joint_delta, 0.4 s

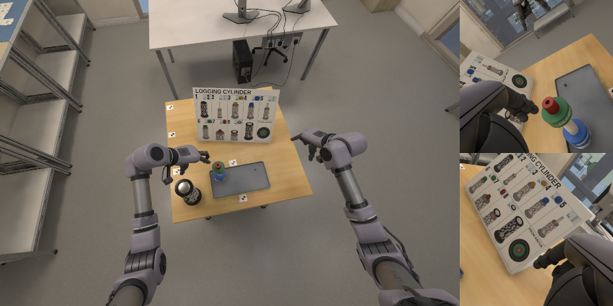R joints 2 31 107 38 -70 -8, 489 -387 1104, 0 0 -100, 96 29 0, 70, tips 15 -12 123, 26 103 125, 5 44 74, -11 40 66, -27 38 59. L joints 19 2 85 -143 91 113, 495 79 1104, 0 0 -100, -31 95 0, 96, tips 15 12 123, 26 -105 124, 5 -106 125, -11 -40 66, -27 -38 60. Torso joints 712. Base. Head -11 66. Camera 219 -12 1802, 40 -8 -91, -20 -98 0

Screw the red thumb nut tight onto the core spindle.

R501497500498499500501t500500501i500501500m500500500r500500500l500500499 L500502500501500500500t500500500i500500500m500500500r500500500l500500500 B499435500
